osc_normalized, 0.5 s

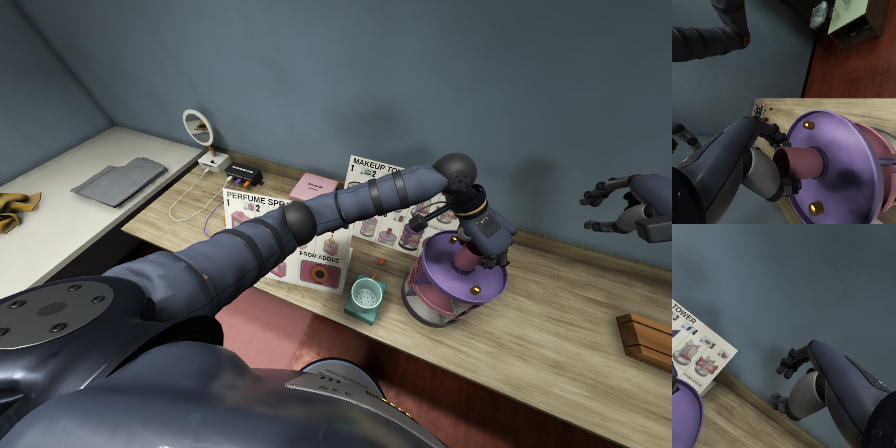R 528 -329 441, 42 4 -91, 90 8 42, 29, tips 15 25 124, 23 68 125, 7 69 126, -10 40 66, -21 39 59. L 471 -189 308, 32 -25 -92, 60 80 -1, 44, tips 16 -12 125, 24 -71 125, 6 -71 125, -10 -43 56, -22 -42 51. Base. Head 20 53. Camera 120 25 754, 57 20 -80, 34 -94 0

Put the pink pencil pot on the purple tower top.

[0.000, 0.000, 0.000, 0.000, 0.000, 0.000, 0.40, 0.000, 0.000, 0.000, 0.000, 0.000, 0.000, 0.000, 0.000, 0.000, 0.000, 0.000, 0.000, 0.000, 0.000, 0.000, 0.005, 0.005, -0.074, -0.004, 0.014, -0.001, 0.39, 0.000, 0.000, 0.000, 0.000, 0.000, 0.000, 0.000, 0.000, 0.000, 0.000, 0.000, 0.000, 0.000, 0.000, 0.000, 0.000, 0.000, 0.000, 0.000, 0.000]
